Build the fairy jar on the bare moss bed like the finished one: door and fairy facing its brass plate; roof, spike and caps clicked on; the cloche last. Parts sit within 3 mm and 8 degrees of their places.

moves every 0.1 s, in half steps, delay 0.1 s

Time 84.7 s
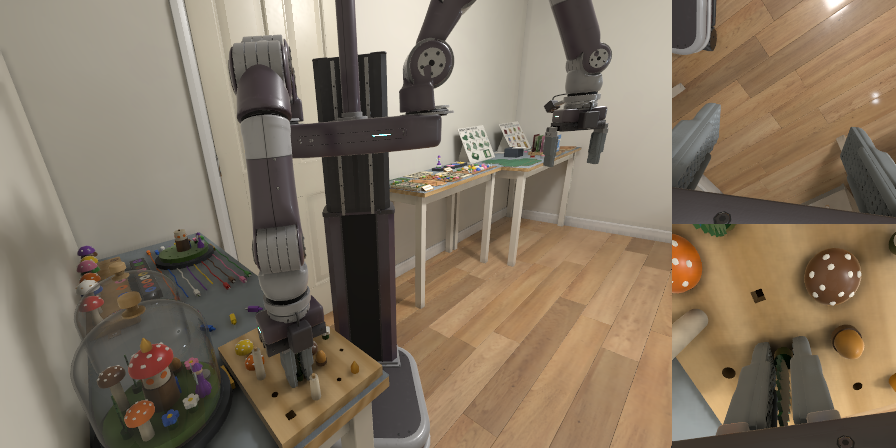C518 R477599353500600500587500549016e472480385 L645538447499600500600501491094e609421450

hold
R499498502500500500497
hold
R499498502501500498497
R498498503501500498497
R498498503500500500497
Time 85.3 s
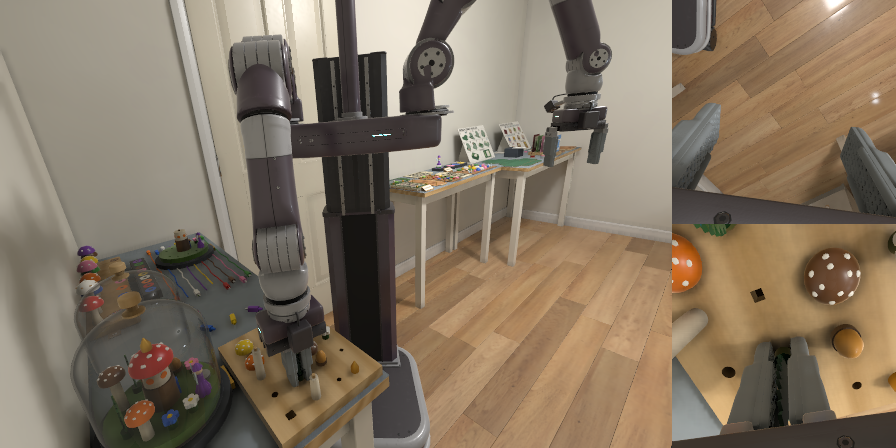C518 R478599353500600501587500549013e472480385 L645538447499600500600501491094e609421450

hold
R499498502500500500497
R499496502
R499480502
R499458502
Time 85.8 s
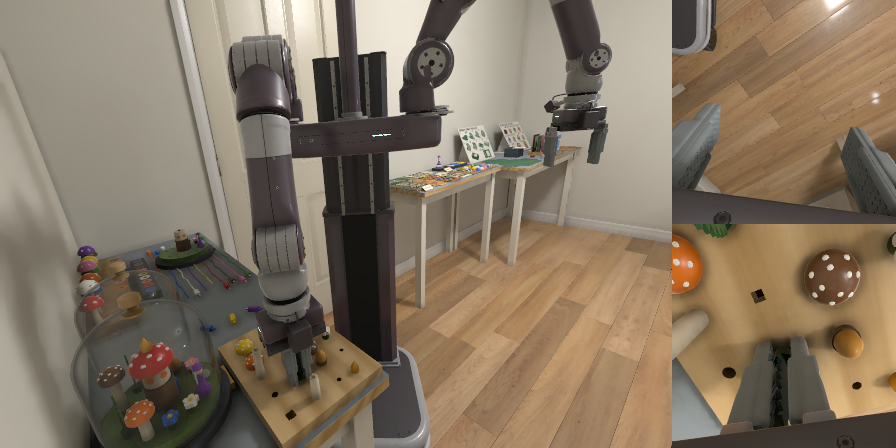C518 R477599353500600501587500549013e472479385 L645538447499600500600501491094e609421450

R496432502
R493416508
R485416517
R474428531500500500500
R454446554
